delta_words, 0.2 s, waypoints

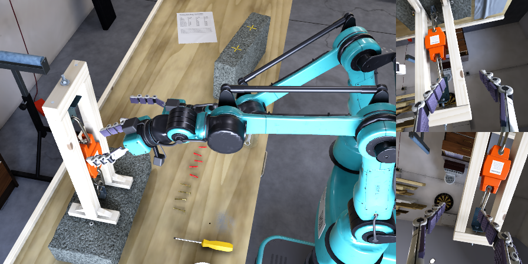R -198 858 838, -98 9 20, -20 0 -98, 81. L -251 806 660, -85 50 17, -20 0 -98, 84. Camera 1328, 0 75 66, 100 0 0

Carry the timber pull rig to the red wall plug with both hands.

R right 38 up 2 away 18 tipaway 0 open 4 L right 24 up 18 near 30 tipaway 0 open 1
